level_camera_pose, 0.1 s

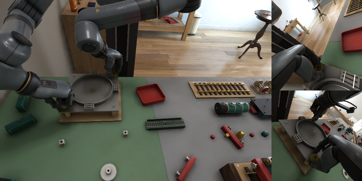R -212 433 335, 0 100 0, 90 0 44, 9, tips 16 29 123, 25 63 124, 6 45 63, -13 42 56. L -62 430 529, -1 100 1, -54 0 -84, 12, tips 17 -26 123, 25 -65 125, 6 -44 75, -13 -40 67. Base. Camera 510, 6 71 70, 100 -9 0
R447608334500600500590500544009t500500500i500500500m500500500r500500500 L485608382499600501446500416012t500500500i500500500m500500500r500500500 B500500500

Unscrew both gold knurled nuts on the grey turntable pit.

R447608334500600500584500554000t501505499i500495499r500501500 L485608382499600500436500423010t500501500i500505500r500500499
